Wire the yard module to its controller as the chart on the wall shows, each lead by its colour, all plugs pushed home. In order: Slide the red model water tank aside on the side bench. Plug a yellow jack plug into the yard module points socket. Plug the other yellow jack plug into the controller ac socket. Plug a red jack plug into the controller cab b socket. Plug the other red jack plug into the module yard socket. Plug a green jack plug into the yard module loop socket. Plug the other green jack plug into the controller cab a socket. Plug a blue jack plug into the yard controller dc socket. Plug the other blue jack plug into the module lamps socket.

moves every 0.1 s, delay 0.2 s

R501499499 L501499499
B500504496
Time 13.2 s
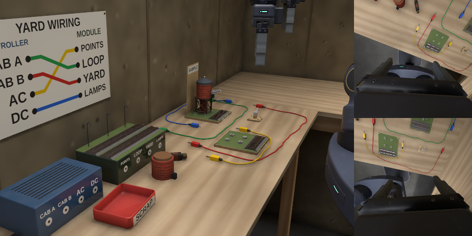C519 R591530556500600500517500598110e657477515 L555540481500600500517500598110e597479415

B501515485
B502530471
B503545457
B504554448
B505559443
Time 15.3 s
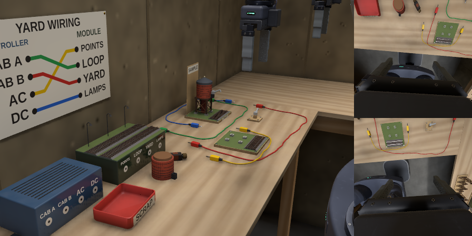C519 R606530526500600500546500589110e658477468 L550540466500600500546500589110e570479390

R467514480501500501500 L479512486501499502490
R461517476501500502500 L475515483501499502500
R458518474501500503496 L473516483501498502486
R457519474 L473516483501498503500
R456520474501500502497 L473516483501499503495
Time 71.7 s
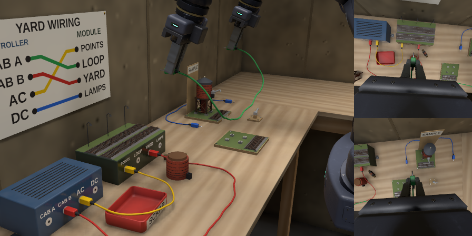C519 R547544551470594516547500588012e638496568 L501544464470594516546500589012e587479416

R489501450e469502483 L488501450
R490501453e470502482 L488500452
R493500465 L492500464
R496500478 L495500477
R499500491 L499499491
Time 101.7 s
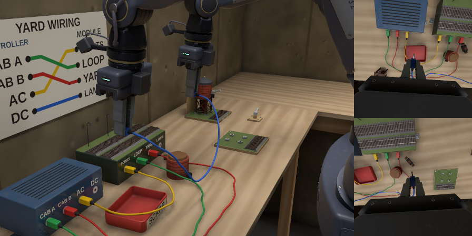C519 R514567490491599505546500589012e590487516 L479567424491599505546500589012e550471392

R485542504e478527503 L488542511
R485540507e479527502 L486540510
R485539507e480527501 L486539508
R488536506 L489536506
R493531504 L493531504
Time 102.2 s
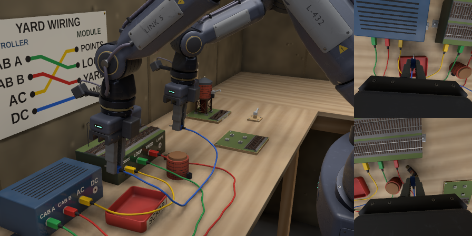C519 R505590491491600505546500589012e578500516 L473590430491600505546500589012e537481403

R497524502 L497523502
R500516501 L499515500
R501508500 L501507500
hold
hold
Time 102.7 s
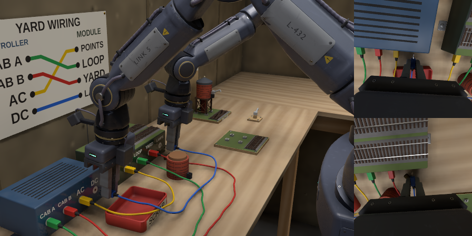C519 R502604493491599505546500589012e572509516 L470604431491599505546500589012e528491407

L501499500
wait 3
R498499501 L497499502
R495498503 L494499503
R494498504 L494499503
R495499503 L495499503
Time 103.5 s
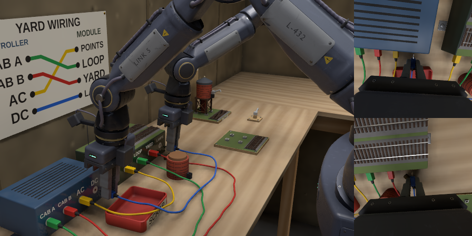C519 R502604493491599505546500589012e572510516 L469604432491599505546500589012e528491407

R495499503 L495499503
R495499503 L495499503
hold
hold
L498499502
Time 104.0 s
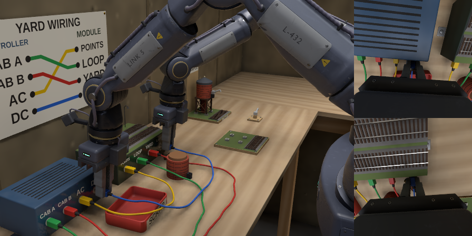C519 R499604495492600504546500589012e571512516 L466604433491600504546500589012e526494408

hold
R498498501 L497499502
R496498502 L495499503
R494499503 L493499504
R493498504 L493499505
R491499505 L491499506
R489499506 L489499507
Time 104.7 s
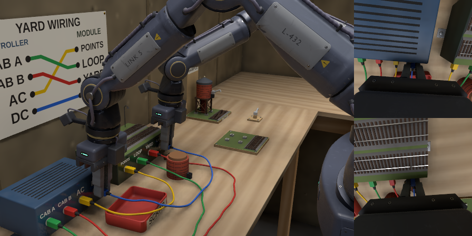C519 R498604495492600504546500589012e570513515 L465604433492600504546500589012e526495409

R489499506 L488499507
hold
hold
hold
hold
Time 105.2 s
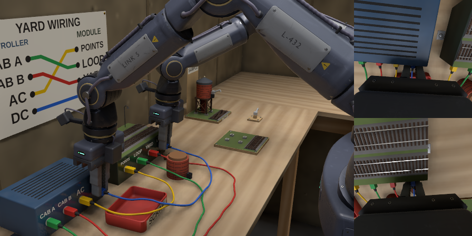C519 R497604496493600504546500589012e569515515 L464604434493600504546500589012e525497410

R496499502 L496499503
R500499500501500503513 L501499501501500503513
R501499500 L502499500
hold
hold
hold
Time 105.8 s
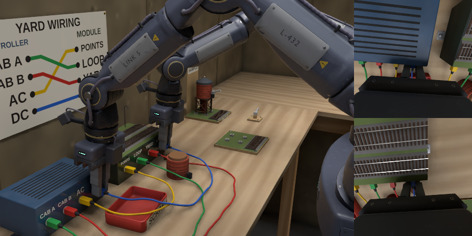C519 R496604496491600504546500589017e570513515 L464604434491600504546500589012e525495409

hold
R502498499 L501498500
R502492499 L501492500
R503483499 L503483499
R509472496e509487503 L509472495
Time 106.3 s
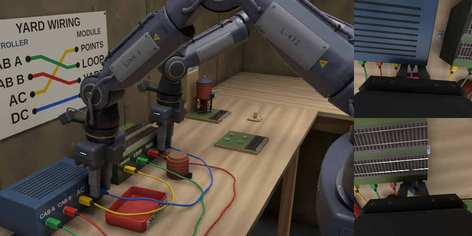C519 R497604496491599505546500589025e570512515 L464604434491599504546500589025e526495409

R516464492500500500507 L516465492500500500507
R525461488 L525461488
R531461484500500500533 L532461484500500499533
R535460482 L536460482
R536462482500500500540 L536462482500500500540
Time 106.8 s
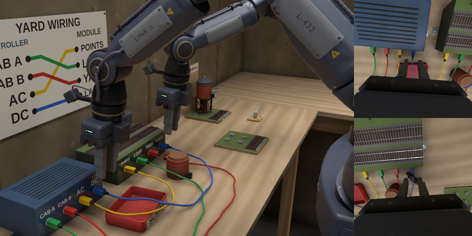C519 R503589493490599505546500589026e577502516 L470589431490599505546500589026e534484404

R535464482499500500540 L536464482500500500540
R532468483499500499540e524479500 L533468483500500500540
R525476488500500499527e518486500 L525475487499500500527
R517484492 L517484491499500499500
R507493497 L508493497
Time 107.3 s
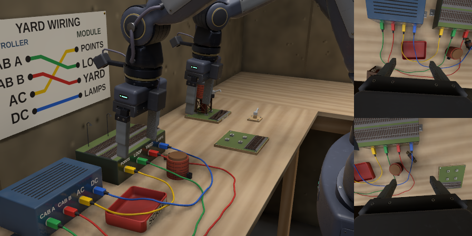C519 R520570483490599504546501589098e592486515 L488570422490599505546500589098e553469389

hold
hold
hold
hold
hold
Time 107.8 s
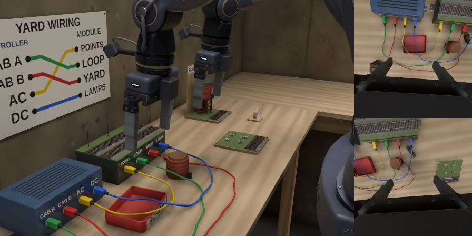C519 R524566482491599505546500589110e595483515 L492566419491599504546500589110e557467386

hold
hold
hold
hold
hold
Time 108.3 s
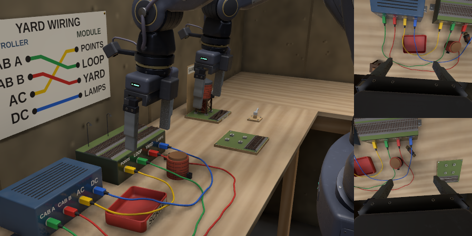C519 R524566482491599505546500589110e595483515 L492566419491600504546500589110e557467386

hold
hold
hold
hold
hold
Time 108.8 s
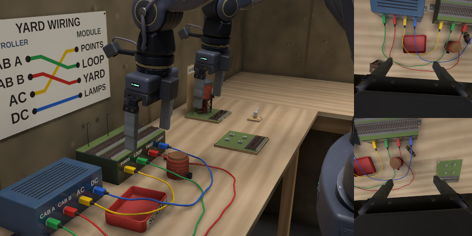C519 R524566482491599505546500589110e595483515 L492566419491600504546500589110e557467386

done
